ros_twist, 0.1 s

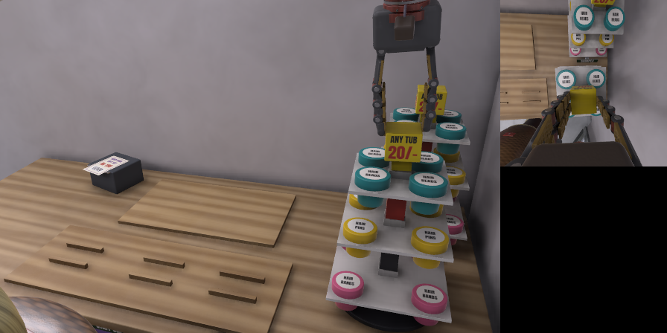R 585 -406 375, 10 -8 -99, 17 -98 9, 55. Base. Camera -122 -487 618, 80 42 -43, 45 -89 -4

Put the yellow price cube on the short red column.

twist: {linear: {x: 0.000, y: 0.000, z: 0.000}, angular: {x: 0.00, y: 0.00, z: 0.00}}
gripper: {position: 0.045}
cmd_vel: {linear: {x: 0.000, y: 0.000}, angular: {z: 0.00}}
